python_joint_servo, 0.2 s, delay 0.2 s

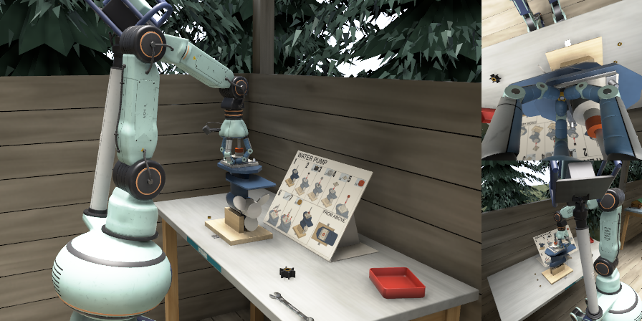R joints -11 -14 120 -3 62 -30, 302 57 982, -1 0 -100, 74 67 -1, 9, tips 0 -12 132, 11 6 132, -11 5 132. Torso joints 140. Base. Camera -430 -1376 1313, 46 87 -20, 88 -47 0
arm.servo_j([-0.200, -0.241, 2.102, -0.048, 1.087, -0.521])
arm.gripper.move(0.009)
arm.move_thumb(0.000, -0.012, 0.132)
arm.move_index(0.011, 0.006, 0.132)
arm.move_middle(-0.011, 0.005, 0.132)
torso.move(0.140)
base.move(0.000, 0.000, 0.000)

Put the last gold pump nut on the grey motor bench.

arm.servo_j([-0.206, -0.253, 2.074, -0.049, 1.130, -0.517])
arm.gripper.move(0.000)
arm.move_thumb(0.000, -0.006, 0.128)
arm.move_index(0.002, 0.002, 0.126)
arm.move_middle(-0.002, 0.002, 0.126)
